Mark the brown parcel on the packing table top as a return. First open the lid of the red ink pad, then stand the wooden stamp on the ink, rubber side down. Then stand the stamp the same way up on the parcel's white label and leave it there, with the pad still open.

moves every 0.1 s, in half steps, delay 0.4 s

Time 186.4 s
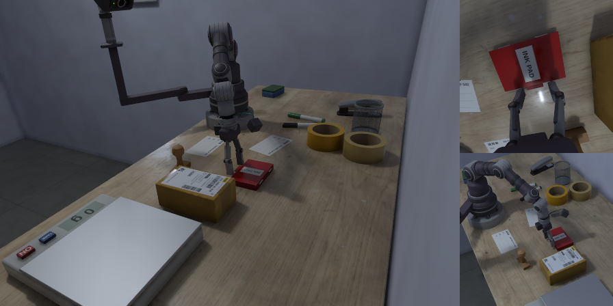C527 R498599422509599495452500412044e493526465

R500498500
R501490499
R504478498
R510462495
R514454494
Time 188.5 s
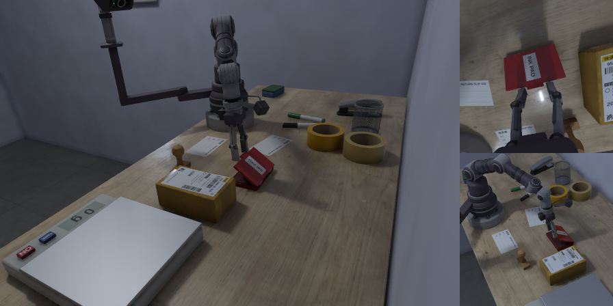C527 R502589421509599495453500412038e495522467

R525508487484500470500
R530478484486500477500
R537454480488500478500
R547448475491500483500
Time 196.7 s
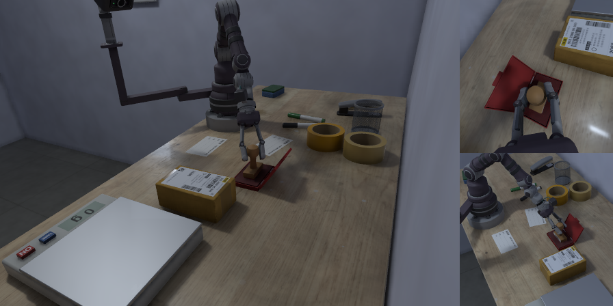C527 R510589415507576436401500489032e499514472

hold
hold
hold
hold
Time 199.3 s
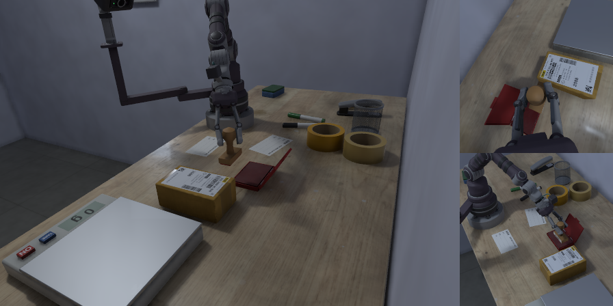C527 R494572403508577436401500489029e491511474

R485508487
hold
hold
hold
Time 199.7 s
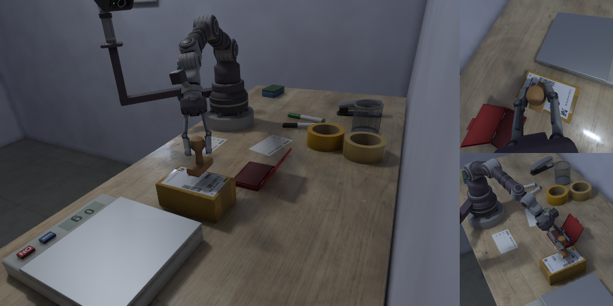C527 R479572392507577436401500488029e484523468

R500510500
R500522500
R500526500
R500522500
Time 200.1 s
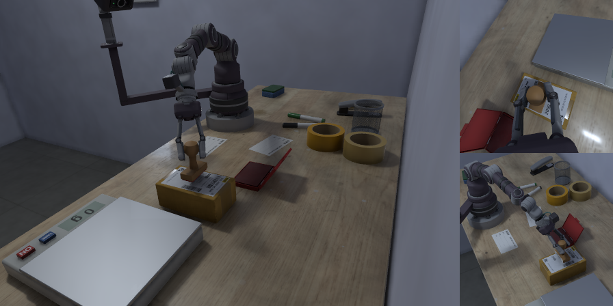C527 R477573391507576436401500489029e483526467

hold
hold
hold
R500502500500500500521
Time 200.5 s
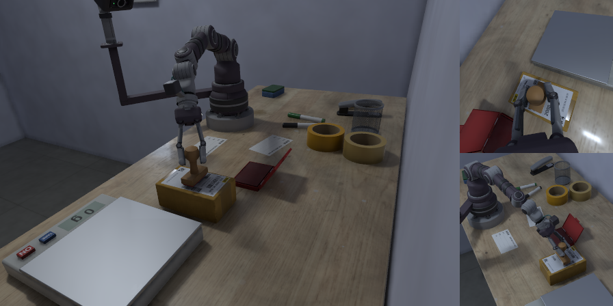C527 R477576391507576436401500489029e482528466

hold
hold
R500502500
hold
hold
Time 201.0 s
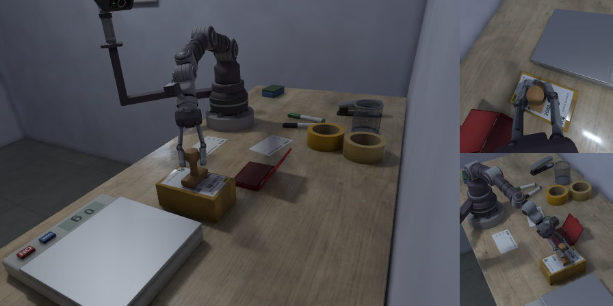C527 R477577391507576436401500489030e482528466

R500498500500500500540
R500492508500500500540
R499484518500500500538
R499470537
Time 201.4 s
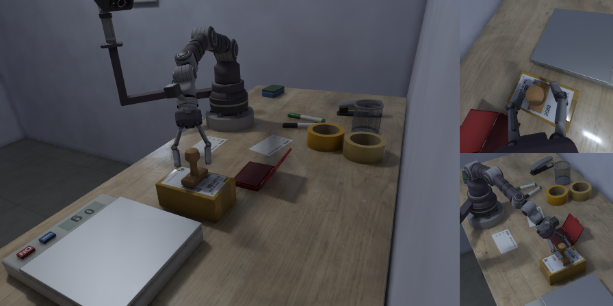C527 R477577391507576436401500489050e482528466

R497456554
R497446565
R498446568
R498456555
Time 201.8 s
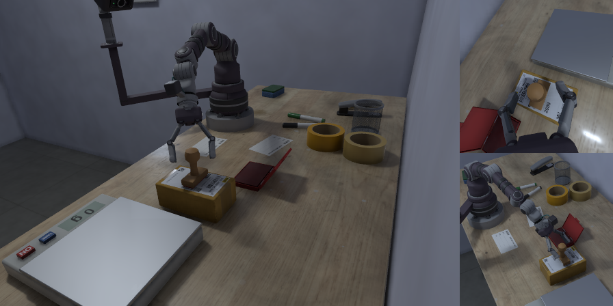C527 R477575393507576436401500489073e482526467

R499470537
R499484518
hold
R500500503
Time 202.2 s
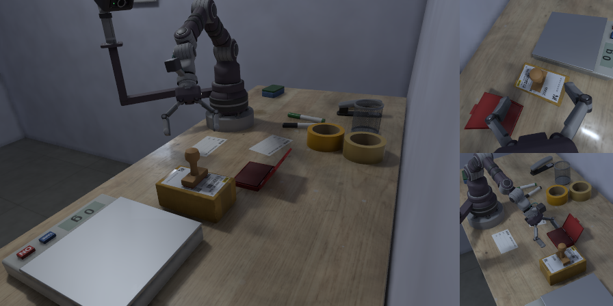C527 R477567404507576436401500489092e483512475

hold
hold
hold
hold
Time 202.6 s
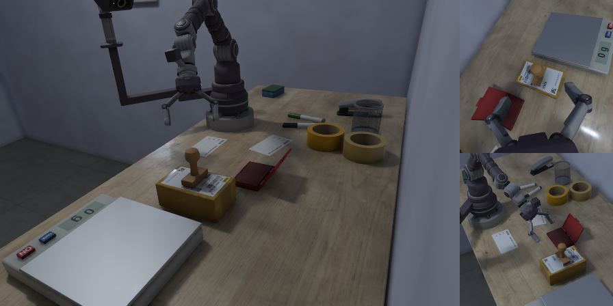C527 R477564407507576436401500489092e484508479

hold
hold
hold
hold
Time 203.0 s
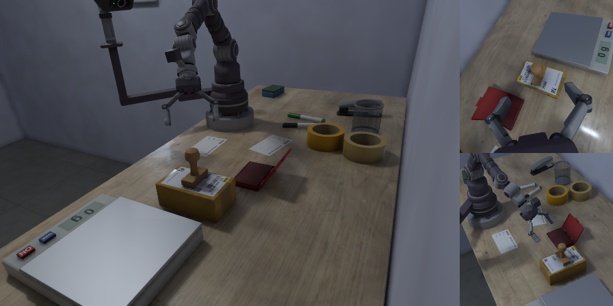C527 R477564407507576436401500489092e484508479

hold
hold
hold
hold
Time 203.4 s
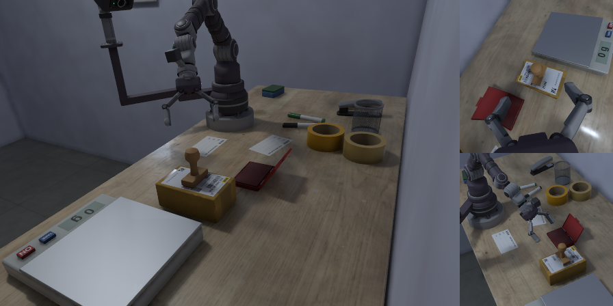C527 R477564407507576436401500489092e484508479

done
